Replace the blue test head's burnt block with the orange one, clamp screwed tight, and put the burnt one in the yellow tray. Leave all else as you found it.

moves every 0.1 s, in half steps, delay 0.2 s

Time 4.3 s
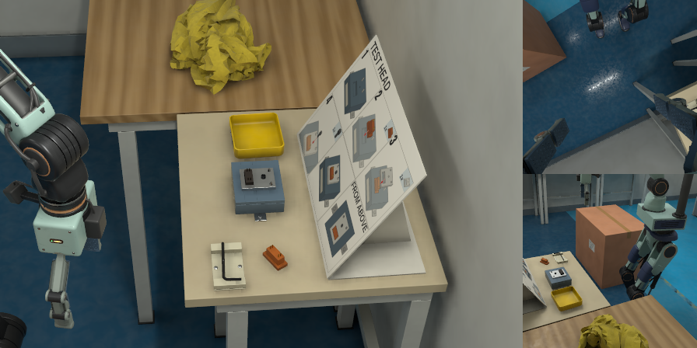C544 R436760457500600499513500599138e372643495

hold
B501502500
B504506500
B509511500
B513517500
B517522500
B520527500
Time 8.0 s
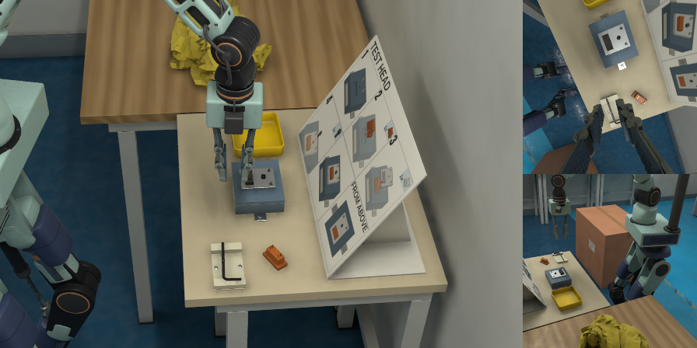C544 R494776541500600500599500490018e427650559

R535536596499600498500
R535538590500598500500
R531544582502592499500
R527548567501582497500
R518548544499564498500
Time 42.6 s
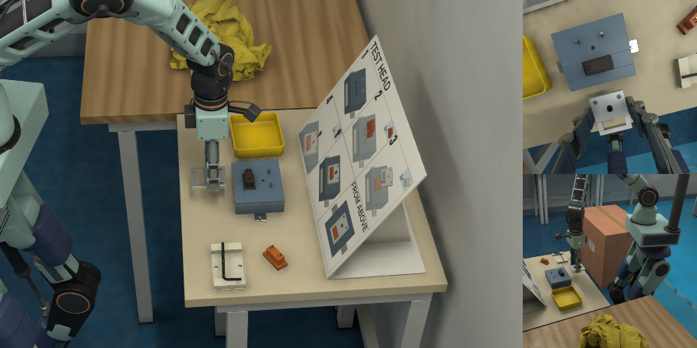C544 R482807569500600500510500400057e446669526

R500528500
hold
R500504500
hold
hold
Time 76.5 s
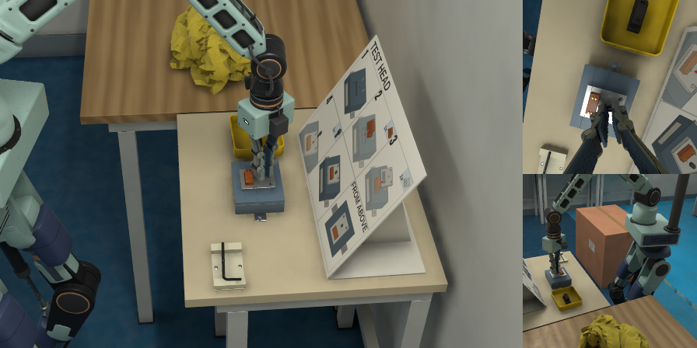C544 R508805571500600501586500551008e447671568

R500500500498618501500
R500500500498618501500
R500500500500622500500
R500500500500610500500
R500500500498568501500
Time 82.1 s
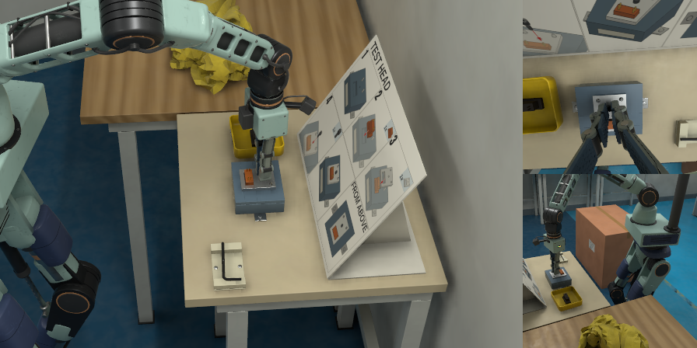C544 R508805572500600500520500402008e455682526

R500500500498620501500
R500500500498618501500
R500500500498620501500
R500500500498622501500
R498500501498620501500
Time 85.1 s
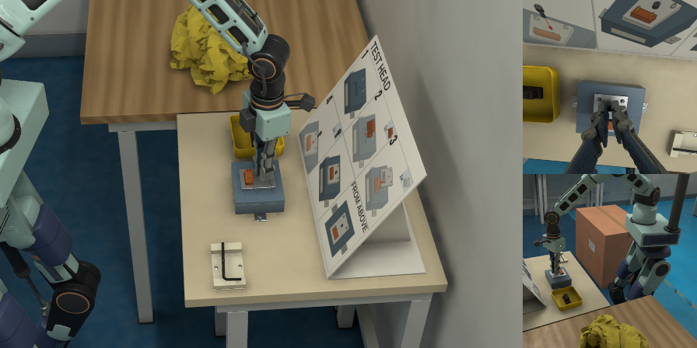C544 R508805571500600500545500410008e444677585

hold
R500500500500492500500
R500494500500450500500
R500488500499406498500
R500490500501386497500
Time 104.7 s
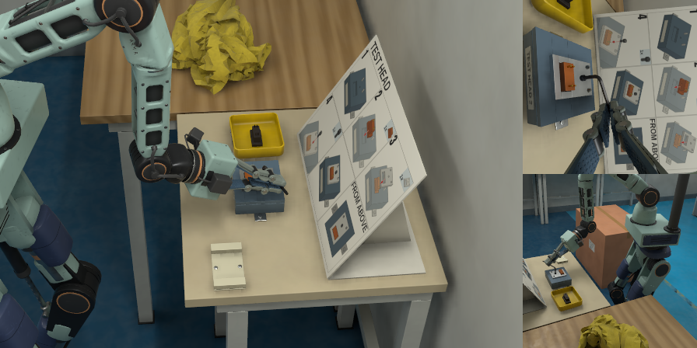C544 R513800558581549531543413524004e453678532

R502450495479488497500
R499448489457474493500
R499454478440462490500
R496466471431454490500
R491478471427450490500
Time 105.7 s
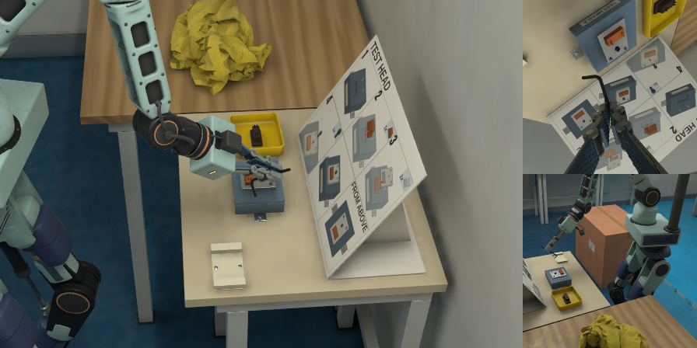C544 R510785549571565529492467594004e437657546

R458522458436436494500
R456526452438434494500
R452530445438432495500e516516515
R450538439441432496500
R448550436444430497500
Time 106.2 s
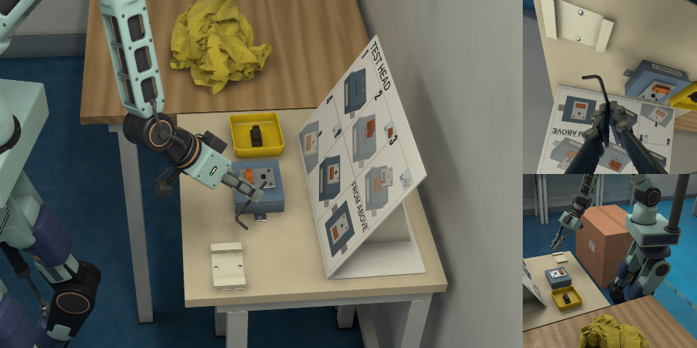C544 R500790538561576524439526575004e436656550

R455568450448432497500
R464580470455440499500
R478570486469460499500
R490548493485480500500
R495524498
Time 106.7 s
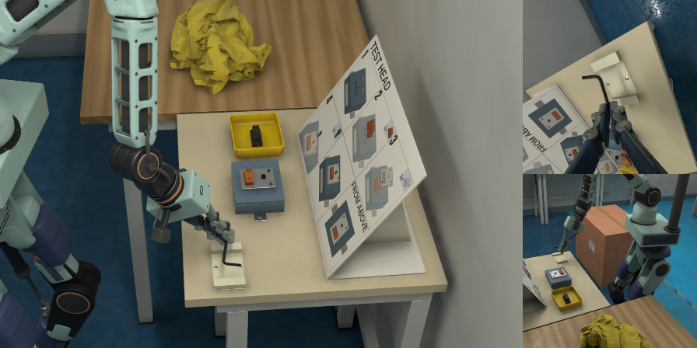C544 R488806525550584519414550507004e448669552

R497508499498498501500
hold
hold
R502506504
R501514506e511518510
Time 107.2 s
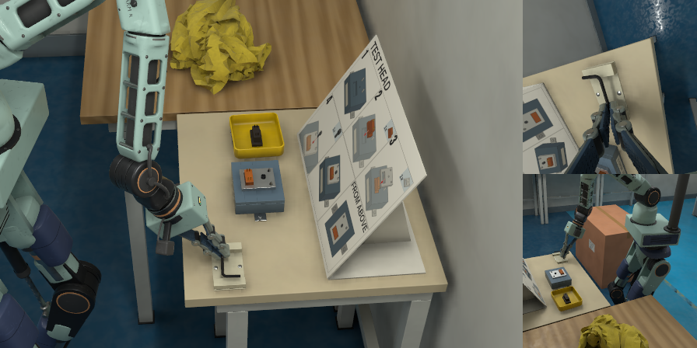C544 R486812524548586518413550495004e452675553

R501516506e511520510
R502512504499500498500
hold
R499506503
hold
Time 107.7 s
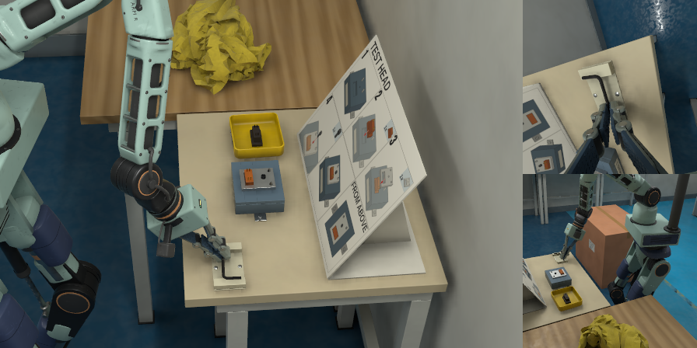C544 R487815525549585518414550495004e454678555

hold
R499506503501500502510
R499506503501500502507
hold
hold
R501500502
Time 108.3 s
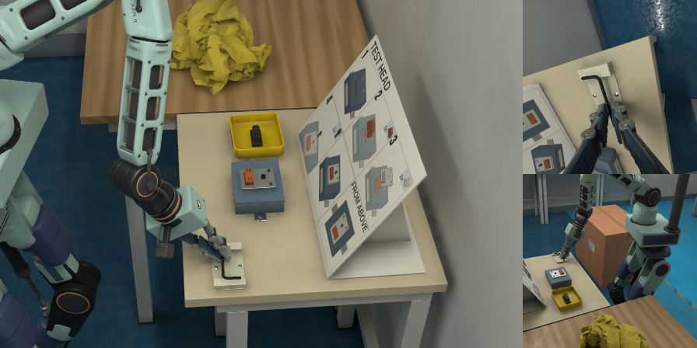C544 R486815525549585518414551495012e454678555

R498492501
R491484500
R485476496
R487480495
R494490496
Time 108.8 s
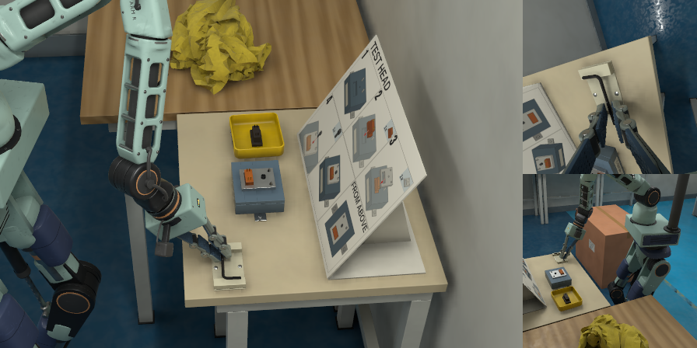C544 R486814525549585518414550495013e453676554

hold
hold
R500478500500500500540
R500454500500500500540
R499434498500500500540
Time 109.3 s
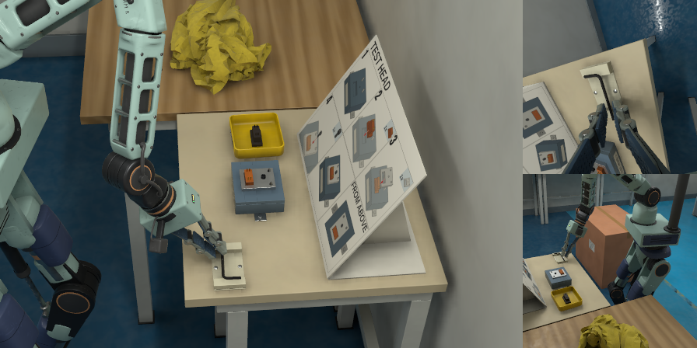C544 R484811524549585518414550495013e452674554

R501428497500500500540e440434504
R501430497500498500540e440440504
R499440498500500500536
R501452497500500500500
R502466499
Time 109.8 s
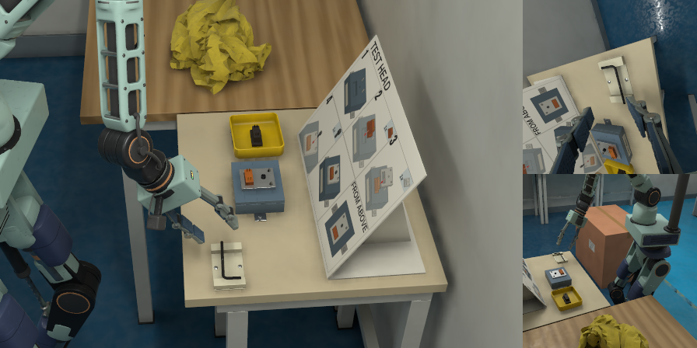C544 R484795524549585518414550495068e438659554

R502482499
hold
R500500500
hold
hold
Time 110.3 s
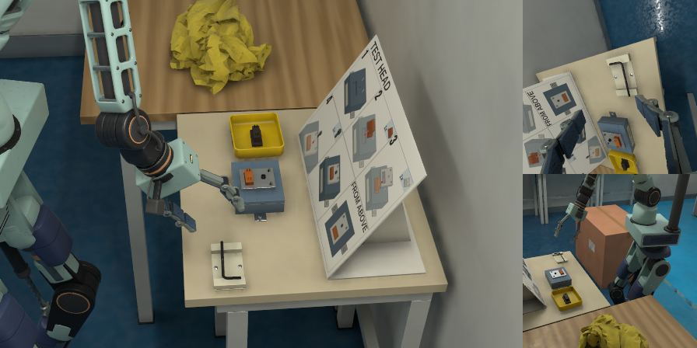C544 R484787523549585518414550495090e430652553

hold
hold
hold
hold
hold
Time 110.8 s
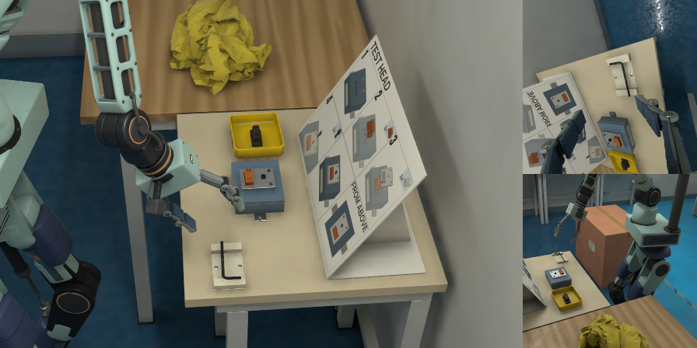C544 R484787523549585518414550495090e430652553

hold
hold
hold
hold
hold
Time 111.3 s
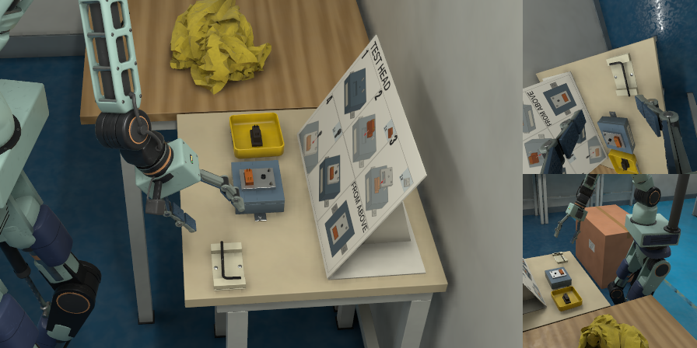C544 R484787523549585518414550495090e430652553

done
